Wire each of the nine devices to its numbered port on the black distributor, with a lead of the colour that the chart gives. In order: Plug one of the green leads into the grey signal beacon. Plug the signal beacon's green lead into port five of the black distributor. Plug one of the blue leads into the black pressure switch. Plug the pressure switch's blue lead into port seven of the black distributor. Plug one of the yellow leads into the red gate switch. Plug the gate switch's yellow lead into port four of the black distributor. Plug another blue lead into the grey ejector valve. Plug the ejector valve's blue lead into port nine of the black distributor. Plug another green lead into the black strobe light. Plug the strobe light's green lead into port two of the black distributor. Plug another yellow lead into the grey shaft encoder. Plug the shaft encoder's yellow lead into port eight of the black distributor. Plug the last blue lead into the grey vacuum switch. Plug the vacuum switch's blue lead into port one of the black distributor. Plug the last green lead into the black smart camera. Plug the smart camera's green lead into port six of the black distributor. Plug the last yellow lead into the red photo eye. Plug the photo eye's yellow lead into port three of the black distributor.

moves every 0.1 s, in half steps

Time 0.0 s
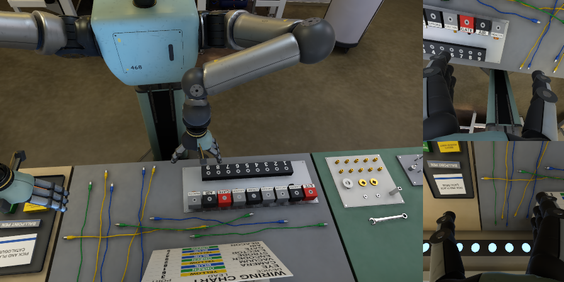C556 R390676316500600501599500517126t500425645i523574647m500574647r477574647e349581375 L499688363500600501401500484126t500576645i523426647m500426647r477426647e564589384

R501498504 L500498502
Li500498499r500498499
Li500490495r500490495
Li500483491r500483491
R502498502 L503500504i500478487r500478487
Li500484490r500484490
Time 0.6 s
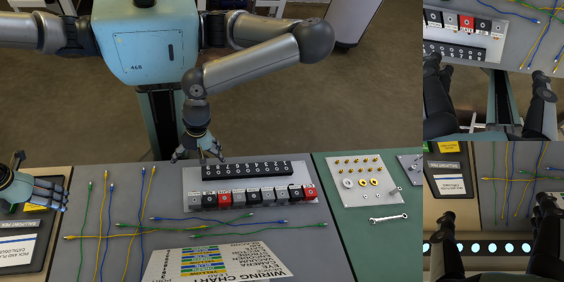C556 R390676316500600501599500517126t500425645i523574647m500574647r477574647e349581375 L499688363500600501401500484126t500576645i523412639m500426647r477412639e564589384

Li500489492r500489492
Li500493494r500493494
Li500494496r500494496
hold
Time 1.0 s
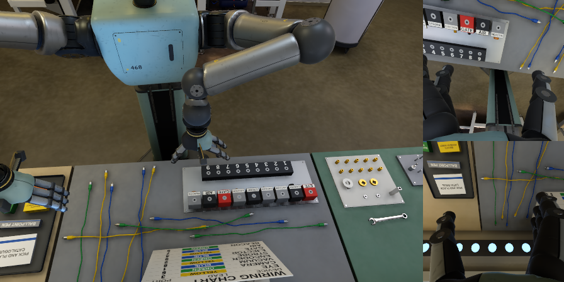C556 R390676316500600501599500517126t500425645i523574647m500574647r477574647e349581375 L499688363500600501401500484126t500576645i523398630m500426647r477398630e564589384

Ri500503499r500503499
Ri500511495r500511495
Ri500517491r500517491
Ri500520489r500520489
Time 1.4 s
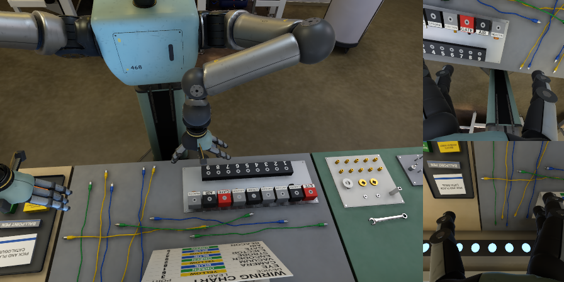C556 R390676316500600501599500517126t500425645i523585641m500574647r477585641e349581375 L499688363500600501401500484126t500576645i523398629m500426647r477398629e564589385

hold
Ri500513491r500513491
Ri500507494r500507494
hold
Ri500504496r500504496
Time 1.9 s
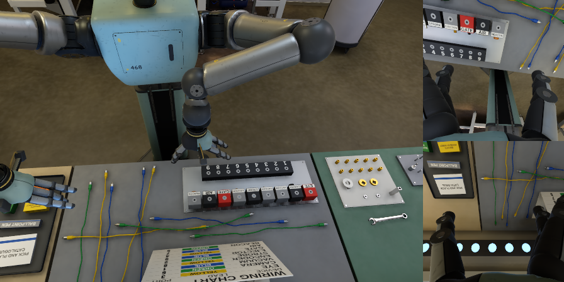C556 R390676316500600501599500517126t500424645i523599633m500574647r477599633e349581375 L499688363500600501401500484126t500576645i523398629m500426647r477398629e564589385

R501492504 L500492502
R501478504e504482497 L500478502e500482500
R500462502e504464497 L501462504e500466500
R502450502e505456497 L501452504e500458500
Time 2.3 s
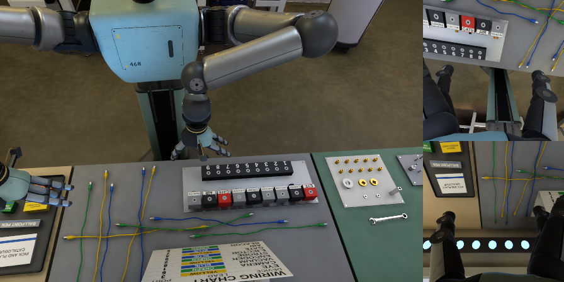C556 R390670316500600501599500517126t500424645i523599633m500574647r477599633e349577375 L499682363500600501401500484126t500576645i523398629m500426647r477398629e564585385

R503452504e505458497 L501454504e500460500
R503456504e505460495 L502458502e500462500
R500464502e503464493 L502464502e499464496
R500476502e502470491 L500478502e499472494
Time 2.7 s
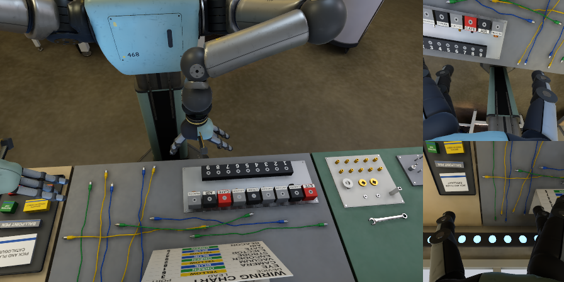C556 R390661316500600501599500517126t500424645i523599633m500574647r477599633e349568375 L499673363500600501401500484126t500576645i523398629m500426647r477398629e564576385

hold
hold
hold
hold
hold
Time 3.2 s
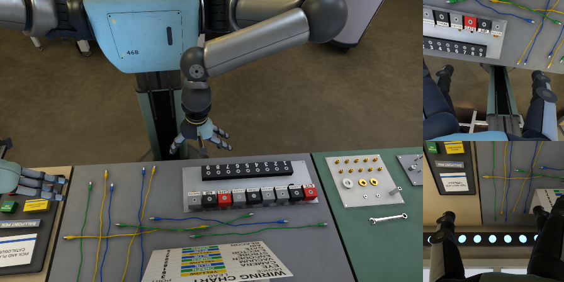C556 R390661316500600501599500517126t500424645i523599633m500574647r477599633e349566375 L499673363500600501401500484126t500576645i523398629m500426647r477398629e564574384

Rt500503500m500497500 L502508502502484502500t500497500m500504500
Rt500507500m500493500 L504518499505468503500t500493500m500507500
Rt500510500m500490500 L505524497507462505500t500490500m500510500
Rt500511500m500489500 L504524497507464505500t500489500m500510500
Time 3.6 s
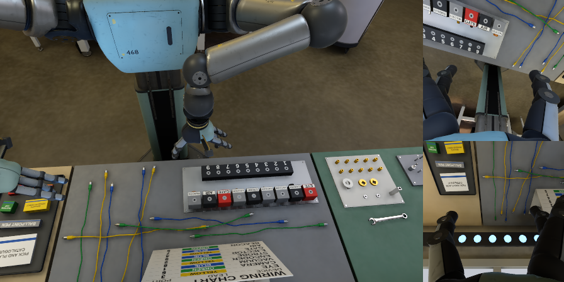C556 R390661316500600501599500517119t500431645i523599633m500567647r477599633e349566375 L499677363498600504406499465119t500569645i523398629m500433647r477398629e566578384

Rt500510500m500490500 L504522499507464505500t500490500m500511500
Rt500508500m500489500 L504522501505462505500t500492500m500511500
R501498504t500506499m500489499 L504522499505462505500t500494500m500511500
Rt500506499m500489499 L504522499505462505500t500494500m500511500
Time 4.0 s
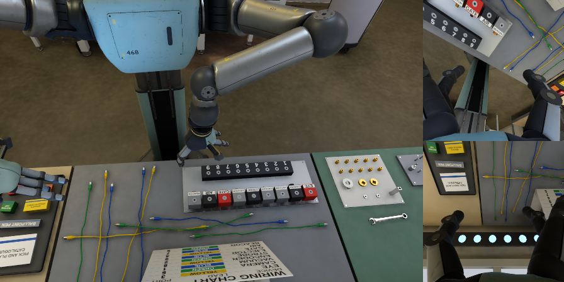C556 R390661316500600501599500517096t500441646i523599633m500554647r477599633e349566375 L500682362493599508420499440096t500560646i523398629m500446647r477398629e569584383

Rt500506499m500489499 L504522499506464507500t500494499m500511498
Rt500507500m500489495 L504524499506464507500t500493499m500511494
Rt500508500m500489491 L504524499506462507500t500492499m500511490e520524508
Rt500509500m500489487 L504522499506464507500t500492500m500511487
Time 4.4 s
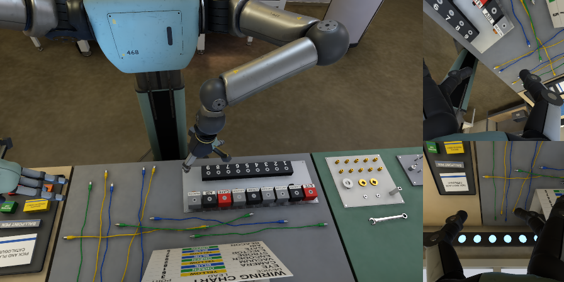C556 R390661316500600501599500517075t500447645i523599633m500540642r477599633e349567375 L500687361486599509439498420075t500553645i523398629m500460642r477398629e573590385

Rt500509497m500490488 L504522499504464507500t500491497m500510489
Rt500509494m500490492 L504522497504462507500t500491494m500510493
Rt500509491m500490497 L504522499504462507500t500490491m500509497
Rt500509488m500494499 L504524499502464508500t500491488m500503499
